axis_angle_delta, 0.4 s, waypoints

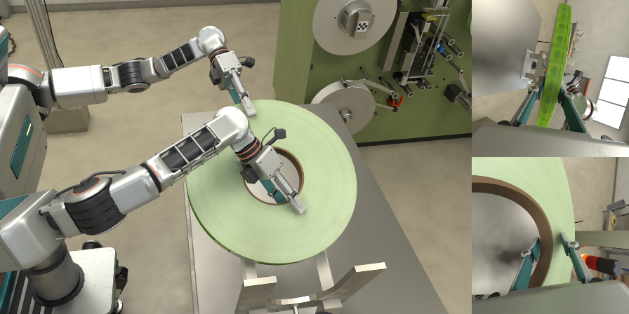R 817 -276 1240, 55 -32 -77, 41 -70 58, 49. L 746 -32 1350, 29 -87 -39, 4 -40 92, 30. Camera 562 -918 2045, 12 71 -69, 99 -15 2

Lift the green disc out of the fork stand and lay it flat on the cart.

right position: 0.4 11.9 3.6; rotation: -0.33 -0.01 0.94 16.5; gripper: 4.0
left position: -5.8 10.9 -0.6; rotation: -0.40 -0.12 0.91 15.8; gripper: 0.0
